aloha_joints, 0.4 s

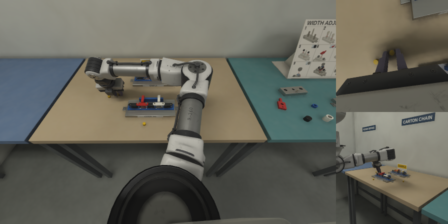R joints 24 97 -93 102 74 -82 -98, 775 229 17, 39 -2 -92, -3 -100 1, 21. Torso joints 570. Camera 246 -5 505, 62 -4 -78, -6 -100 0
[0.416, 1.700, -1.618, 1.789, 1.290, -1.439, -1.710, 0.19, 0.570]

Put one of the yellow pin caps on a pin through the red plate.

[0.417, 1.705, -1.611, 1.788, 1.296, -1.444, -1.713, 0.00, 0.570]
